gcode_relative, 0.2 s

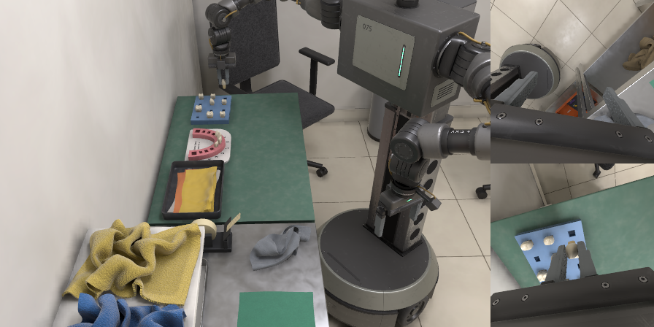R 270 -691 105, 0 1 -100, -79 61 1, 18. L 379 328 149, 0 -1 -100, 99 -14 0, 108. Base. Camera 1190 850 1096, -42 -65 -63, -82 58 -5

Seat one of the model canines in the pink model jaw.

T1 G91 G1 X3.3 Y3.9 Z-0.1 A0.0 B-0.2 C6.0 S0.4
